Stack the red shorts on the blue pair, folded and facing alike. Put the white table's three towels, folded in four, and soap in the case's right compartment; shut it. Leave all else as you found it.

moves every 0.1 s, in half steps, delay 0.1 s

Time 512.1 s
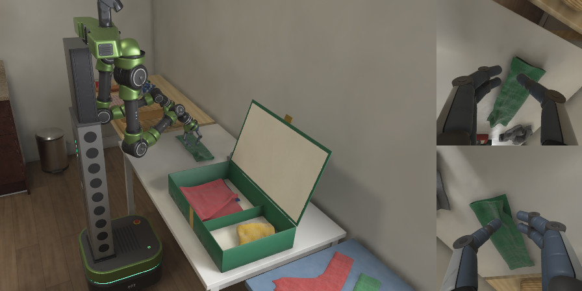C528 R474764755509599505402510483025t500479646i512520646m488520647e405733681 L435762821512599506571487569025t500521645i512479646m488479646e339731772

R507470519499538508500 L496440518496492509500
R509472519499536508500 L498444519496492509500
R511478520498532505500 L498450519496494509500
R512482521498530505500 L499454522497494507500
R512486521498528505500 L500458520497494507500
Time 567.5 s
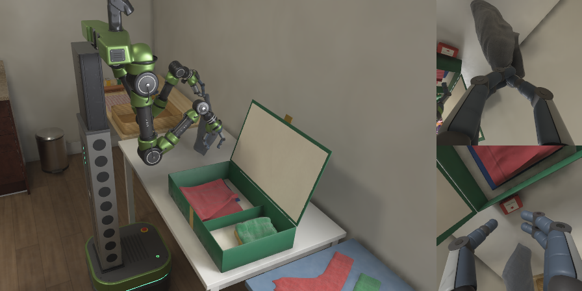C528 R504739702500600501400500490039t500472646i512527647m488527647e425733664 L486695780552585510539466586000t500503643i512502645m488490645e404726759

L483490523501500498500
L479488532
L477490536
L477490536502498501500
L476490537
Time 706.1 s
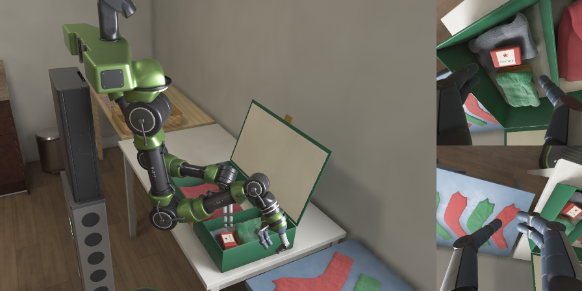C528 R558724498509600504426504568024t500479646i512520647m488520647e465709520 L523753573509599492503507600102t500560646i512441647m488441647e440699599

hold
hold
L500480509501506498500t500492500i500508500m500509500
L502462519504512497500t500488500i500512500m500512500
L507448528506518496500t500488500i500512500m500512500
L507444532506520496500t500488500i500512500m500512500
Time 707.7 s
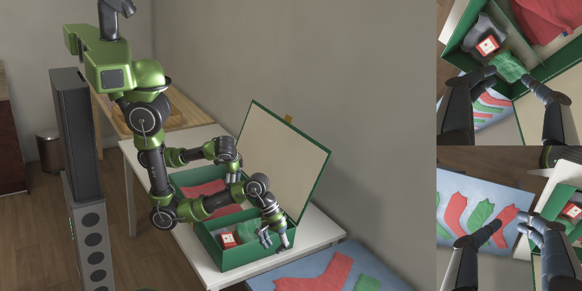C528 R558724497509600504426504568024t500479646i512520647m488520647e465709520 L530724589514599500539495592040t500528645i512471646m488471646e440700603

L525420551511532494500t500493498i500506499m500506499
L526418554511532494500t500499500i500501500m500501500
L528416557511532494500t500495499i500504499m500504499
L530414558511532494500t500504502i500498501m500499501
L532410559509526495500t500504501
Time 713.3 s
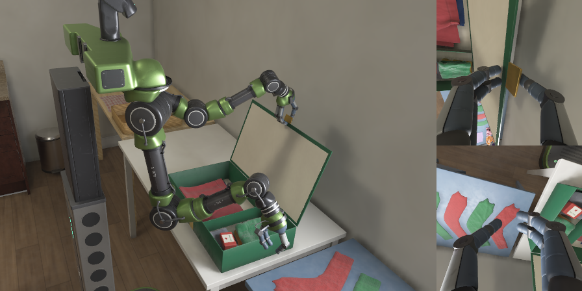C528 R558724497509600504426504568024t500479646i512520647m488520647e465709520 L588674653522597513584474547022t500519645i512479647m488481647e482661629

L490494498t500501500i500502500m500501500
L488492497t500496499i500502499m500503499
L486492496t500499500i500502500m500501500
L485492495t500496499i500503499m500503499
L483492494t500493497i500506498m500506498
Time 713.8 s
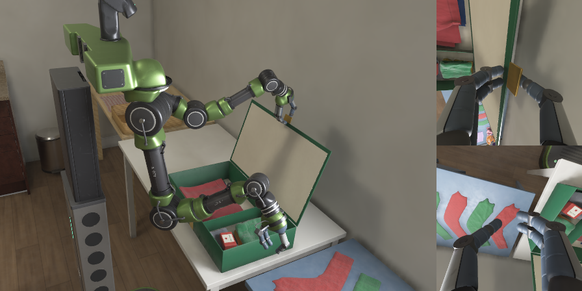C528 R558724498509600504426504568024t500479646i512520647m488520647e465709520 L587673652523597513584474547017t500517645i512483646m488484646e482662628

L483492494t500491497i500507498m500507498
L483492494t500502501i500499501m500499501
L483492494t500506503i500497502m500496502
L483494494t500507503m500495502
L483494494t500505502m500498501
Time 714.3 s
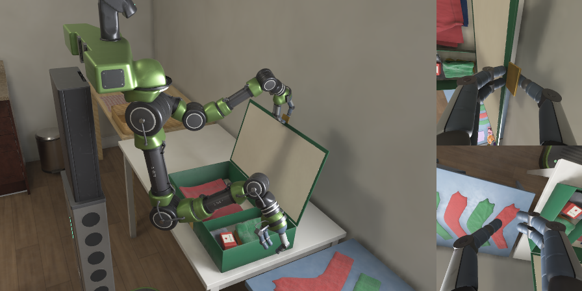C528 R558724497509600504426504568024t500479646i512520647m488520647e465709520 L584672650523597513584474547014t500517646i512485646m488485646e481664628

L483492494
L483492494t500501500
L483492494t500499499
L485494495
L485494495t500498499
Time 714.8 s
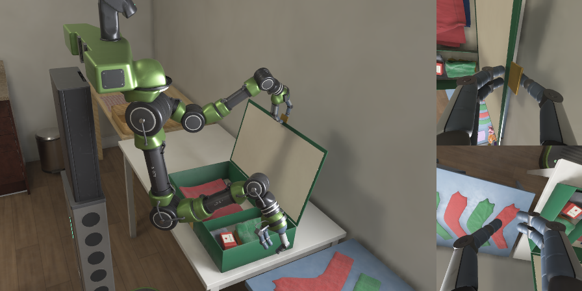C528 R558724498509600504426504568024t500479646i512520647m488520647e465709520 L581671649523597513584474547019t500520646i512484647m488484647e480666627

L485494495t500498499
L486494496t500498499
L490494498t500498499
Lt500498499
hold
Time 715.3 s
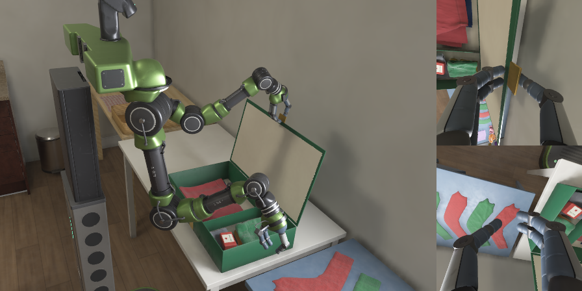C528 R558724497509600504426504568024t500479646i512520647m488520647e465709520 L579670648523597513584474547017t500518645i512484647m488484647e479667626

L496498500t500498500
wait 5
L495498502
hold
hold
hold
B499500500
B490500500
B476500500
B460501500
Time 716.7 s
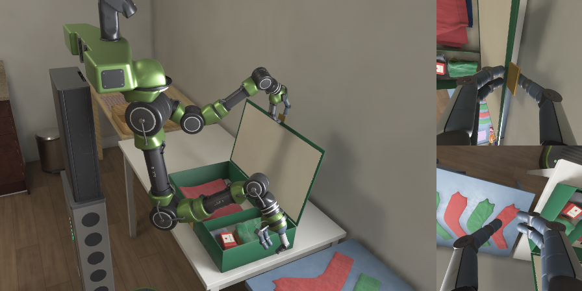C528 R558725497509600504426503568024t500479646i512520647m488520647e463709519 L579670648522597513584474547015t500517645i512484647m488484647e478667626

Lt500501500 B448501500
Lt500501500 B441501500
Lt500501500 B441500499
Lt500499500 B447500499
B458500500
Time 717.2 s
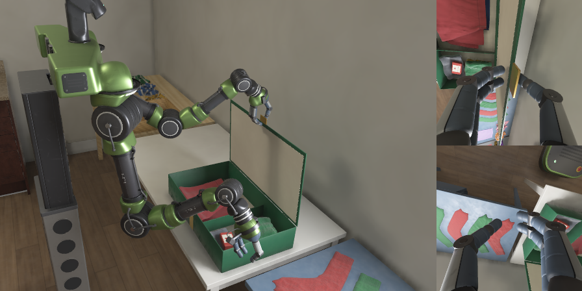C528 R532724484509599505427504568024t500479646i512520647m488520647e440709508 L553669635523596513584474547017t500518646i512484647m488484647e455668614

B472501500
hold
hold
Lm500501499
hold
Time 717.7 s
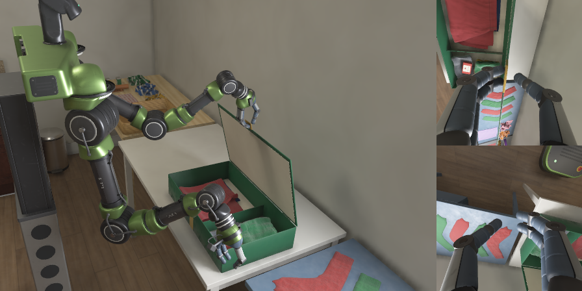C528 R521724478509599505427504568024t500479646i512520647m488520647e429709502 L543669629523596513584474547016t500517645i512484647m488484647e444667608

hold
L485490493
hold
hold
hold
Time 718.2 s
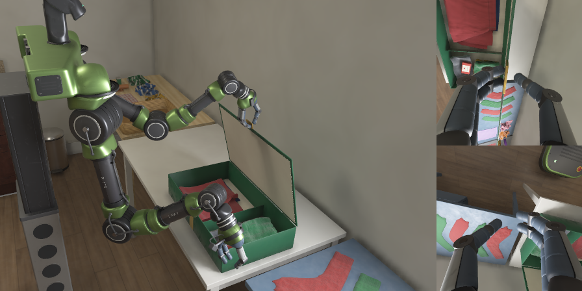C528 R523724479509600504427504568024t500479646i512520647m488520647e429709502 L544669629523597513584474547016t500517646i512484647m488484646e444668608

hold
hold
hold
hold
L492496498501500498500t500504500i500496500m500496500
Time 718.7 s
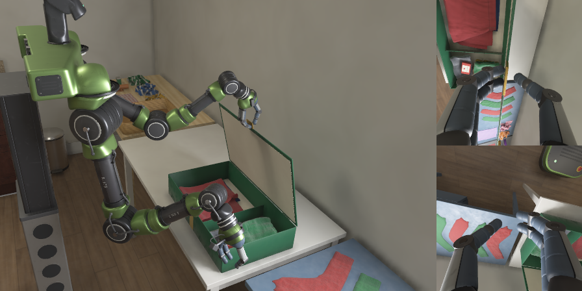C528 R523724479509600504427504568024t500479646i512520647m488520647e429709502 L544670630522597513584474547016t500517646i512484647m488484646e444667608

L492496498501498498500t500507500i500494500m500493500
L490498498t500506500m500493500
L488500497m500495500
L485502495m500499500
L481504493501500498500m500501500
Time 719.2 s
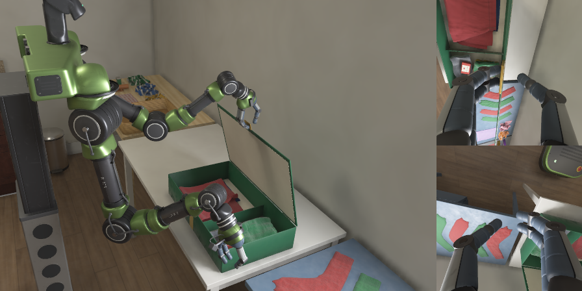C528 R523724479509600504427504568024t500479646i512520647m488520647e429709502 L543670629523596513584473548028t500523646i512478647m488477647e443668608

L479504493
L477504492
R497498501 L476506491
L472508489
L468510487m500502500
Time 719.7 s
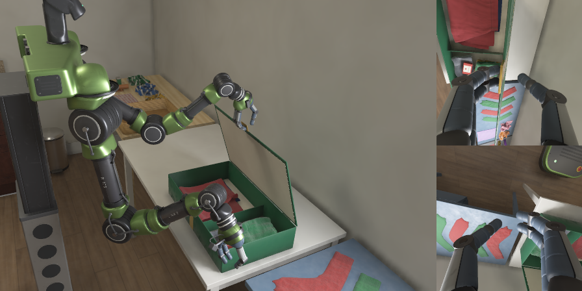C528 R523724479509600504427504568024t500479646i512520647m488520647e429709502 L539671627524596514583472548029t500523646i512478647m488477647e441672607

L465512486501498498500
L461514484
L458516481
L455518479
L451522477500498500500
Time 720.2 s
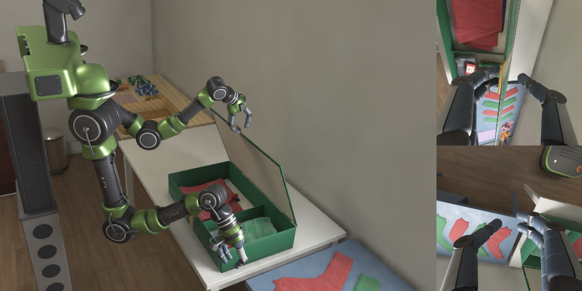C528 R523724479509600504427504568024t500479646i512520647m488520647e429709502 L533673624525596514583471548028t500523646i512478647m488478647e436678605

L447526476501498498500
L446530475
L442534473502498496500m500502499
L440538472503498495500
L437542470505498494500
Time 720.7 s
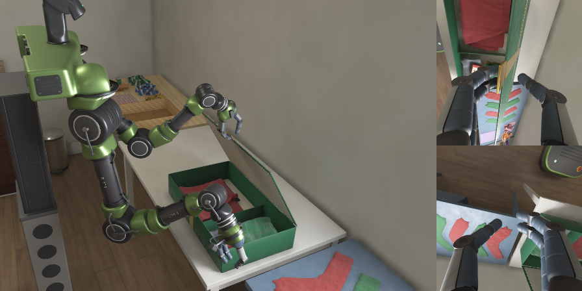C528 R523724479509600504427504568024t500479646i512520647m488520647e429709502 L523679619526595515582470549028t500523646i512478647m488478647e427687602

L435546470505498494500
L435550470505498494500
L437554470503498493500
L437558470504498491500
L437562470506498492500
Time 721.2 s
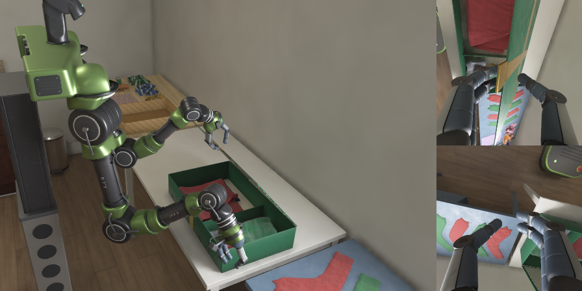C528 R523724479509600504427503568024t500479646i512520647m488520647e429709502 L510689612530593519580464549028t500523646i512478647m488478646e412698598

L438566471507498490500
L440568472508498488500
L444572474509500486500
L446574475509502486500
L452574475508504488500
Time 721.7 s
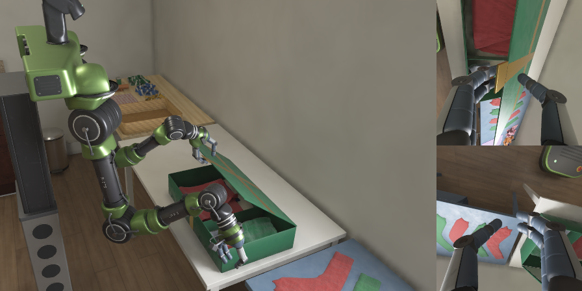C528 R523724479509600504427503568024t500479646i512520647m488520647e429709502 L498703606537590524576456548028t500523646i512478647m488478646e392706597

L455576479505504489500
L458576481505502489500m500503500
L462576482505502489500
L466574484504502491500
L469572486506502492500
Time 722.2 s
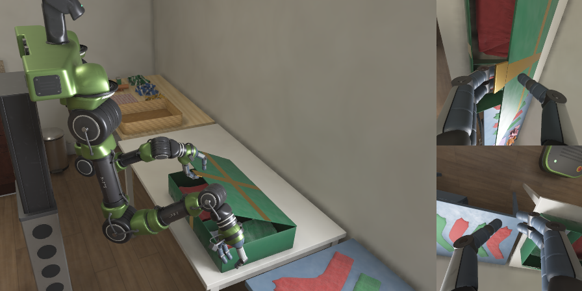C528 R523724479509600504427504568024t500479646i512520647m488520647e429709502 L490717602544586527573448544029t500523646i512478647m488477647e373710600

L473570487505502494500
L475566488503502493500m500503499
L478562490503502493500
L482558492503502493500
L485554493503502495500i500501499
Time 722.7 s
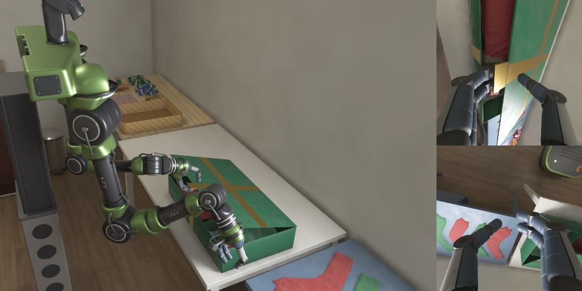C528 R523724479509600504427504568024t500479646i512520647m488520647e430709502 L485732599549582529571443541028t500523646i512477647m488478647e363710602

L487550494502502496500
L488546497502502496500
L490542498
L492536498502502496500
L492532498i500502500
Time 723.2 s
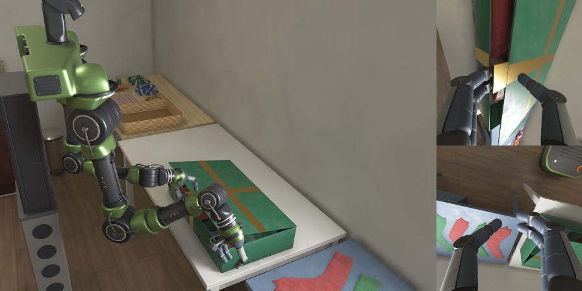C528 R523724479509600504427504568024t500479646i512520647m488520647e430709502 L482744598553579530569439539028t500523646i512478646m488478647e359710604

L495528497
L495524497501500498500
L496520500m500502499
L496518500501500498500
L496514500
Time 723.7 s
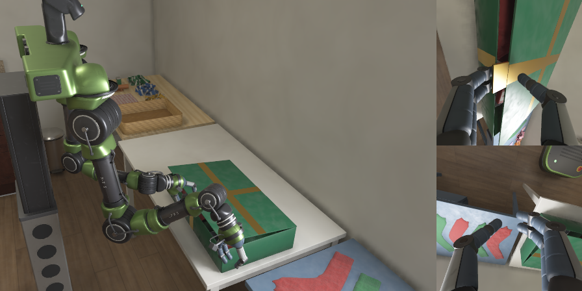C528 R523724479509600504427504568024t500479646i512520647m488520647e430709502 L482750597554578531568438538028t500523646i512478646m488478647e359710604

L496512500
L497512501i500501500
L497510501501502498500
hold
hold
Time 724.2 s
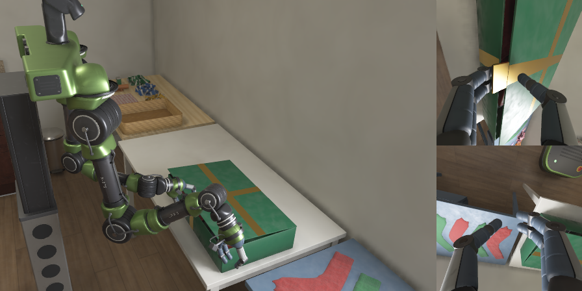C528 R523724479509600504427504568024t500479646i512520647m488520647e430709502 L481753597555578531568437538028t500523646i512478647m488478646e359710604

hold
Lm500501500
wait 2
L498502499
L496506498497500501500
L496510498
L496512498
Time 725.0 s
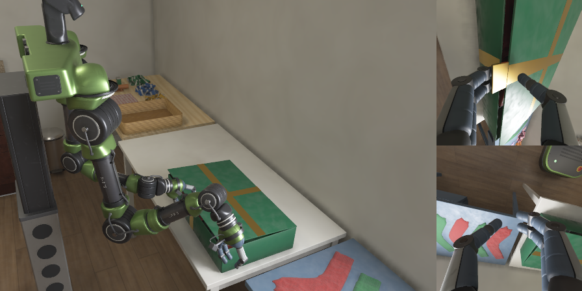C528 R523724479509600504427504568024t500479646i512520647m488520647e430709502 L481754597555578530568437537028t500523646i512478647m488478647e358710604

L496514498500500500500
L498512499501500498500
L498512499
L497512501
L497512501
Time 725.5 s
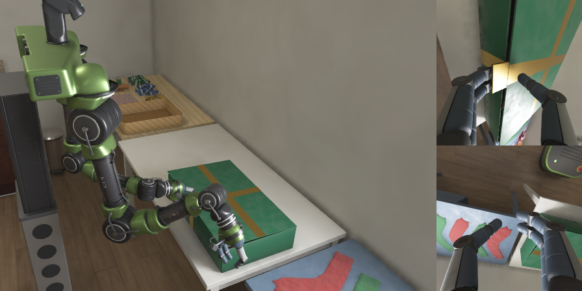C528 R523724479509600504427504568024t500479646i512520647m488520647e429709502 L481757597556577530568437537028t500523646i512478647m488478647e359710604

L497510501501500498500
L497510501
L498508499
L498508499
L498506499
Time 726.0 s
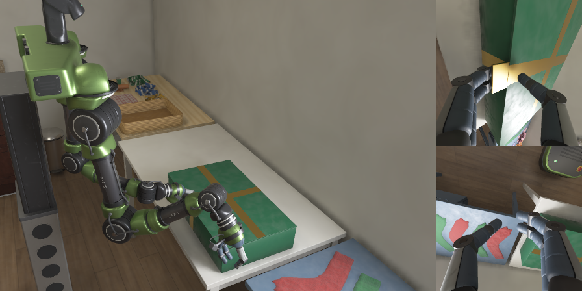C528 R523724479509600504427504568024t500479646i512520647m488520647e429709502 L481760597556577530567436537028t500523646i512478647m488478647e359710604

L497506501
L497506501
L497506501
L497506501i500499500m500499500
L497506501m500499500
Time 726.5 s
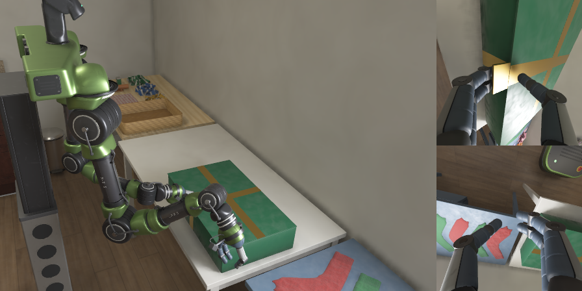C528 R523724479509600504427504568024t500479646i512520647m488520647e430709502 L481761597556577530567436537027t500523646i512479647m488479646e359710604

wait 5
L498498499
hold
hold
Lt500507500i500494500m500493500
Lt500515500i500485500m500485500
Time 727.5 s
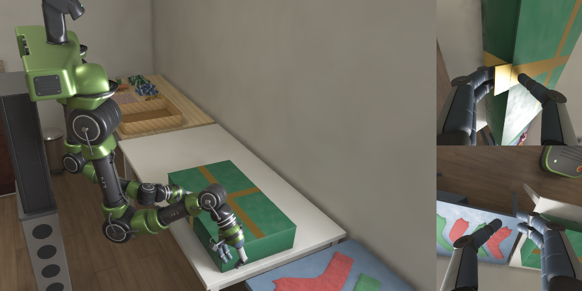C528 R523724479509600504427504568024t500479646i512520647m488520647e430709502 L481762597556577530567436537028t500523646i512478647m488478646e360710604

L494498499t500523500i500478500m500477500
L488498497t500520500i500479500m500479500
L476498491m500486500
L466498484
L458498481
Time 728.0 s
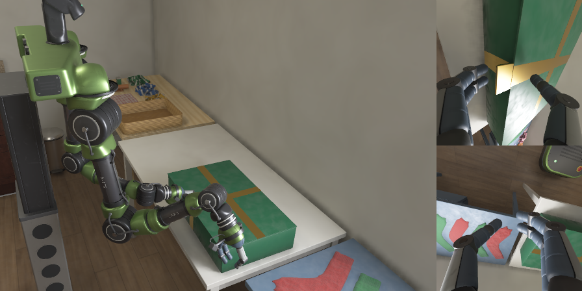C528 R523724479509600504427504568024t500479646i512520647m488520647e430709502 L480762596556577530567436537075t500547646i512455647m488454647e359710604

L456498482
L455496483
L456496486
L457492489497498505500
L461486493493496510500
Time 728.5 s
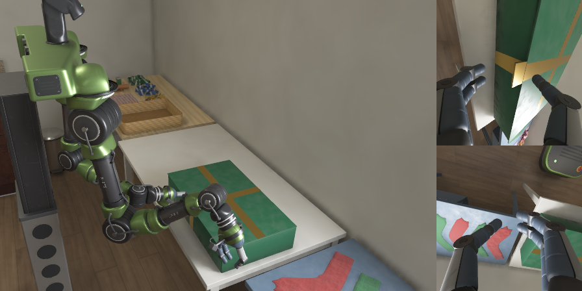C528 R523724479509600504427504568024t500479646i512520647m488520647e430709502 L471762593556577530567436537079t500549646i512452647m488452647e354709608

L458472505491492515500
L457460516488490521500
L459448527487488523500
L462446535486488525500
L468446540486488520500
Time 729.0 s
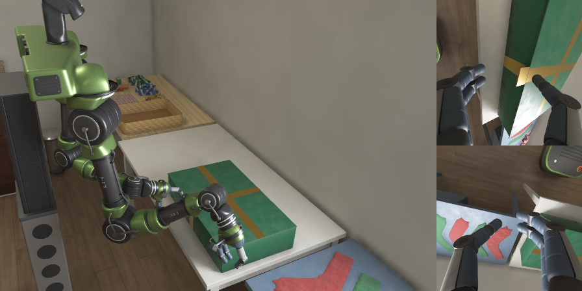C528 R523724479509600504427504568024t500479646i512520647m488520647e430709502 L463756594546584528572446545079t500549646i512452647m488452647e349708610

L471450544488488516500
L474454545490488513500
L474456545491488514500
L477460544492488512500
L478462543492490512500
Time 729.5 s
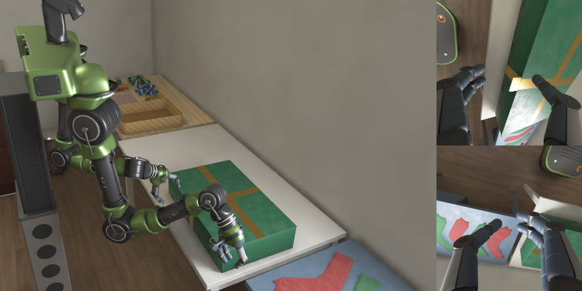C528 R523724479509600504427504568024t500479646i512520647m488520647e430709502 L457746603533592523573460555079t500549646i512452647m488452647e345708609

L478466543493490510500
L479468541493490510500
L480472539494490508500
L480474537494492508500
L481476535495492506500
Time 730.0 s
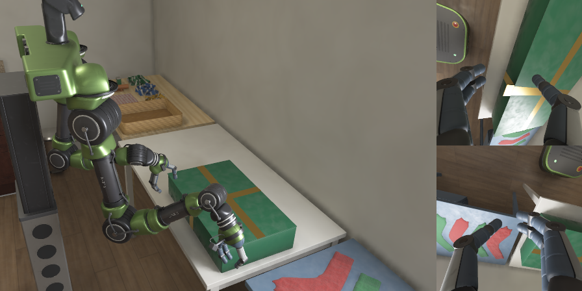C528 R523724479509600504427504568024t500479646i512520647m488520647e430709502 L453739611524595520572469562079t500549646i512452647m488452647e344707606

L482478534495494506500
L487484523
hold
L496498505499498502500
hold
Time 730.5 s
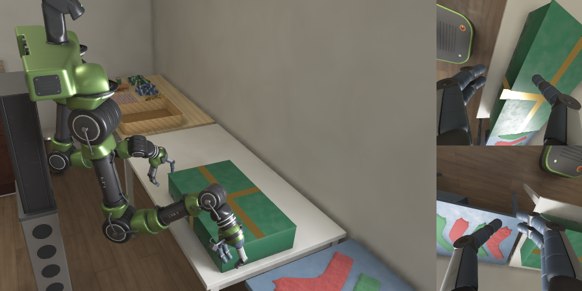C528 R523724479509600504427504568024t500479646i512520647m488520647e430709502 L450735617519597518570474566079t500549646i512452647m488452647e343708604

hold
hold
L498498499
hold
hold
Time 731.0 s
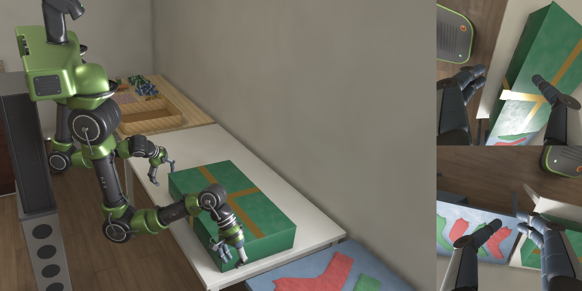C528 R523724479509600504427504568024t500479646i512520647m488520647e430709502 L450736617519597518570474567079t500549646i512452647m488452647e344708604

hold
hold
hold
hold
hold
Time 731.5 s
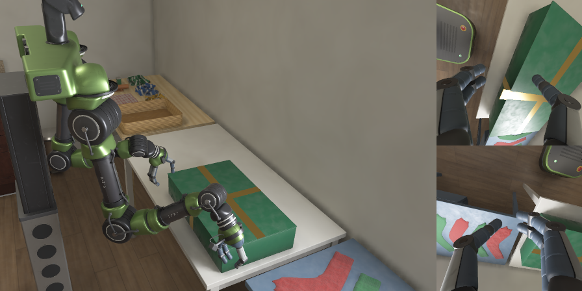C528 R523724479509600504427504568024t500479646i512520647m488520647e430709502 L450735617519597518570474567079t500549646i512452647m488452647e344708604

done
